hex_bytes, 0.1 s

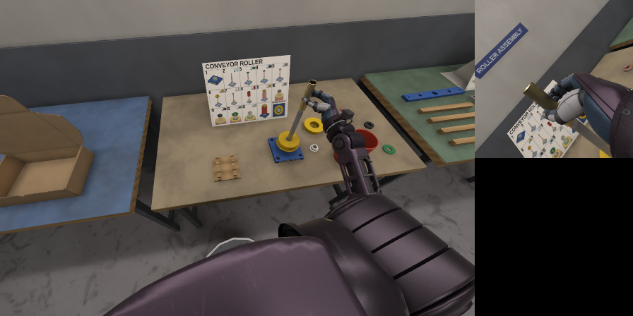R 236 374 472, -78 1 63, 63 1 78, 20, tips 12 22 104, 19 54 105, 6 54 105, -8 35 47, -18 35 43. Base. Camera 693, 0 85 53, 100 0 0

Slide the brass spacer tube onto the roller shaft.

7F480B800800800800EFE800800800800800800800800800800800800800800800800800800
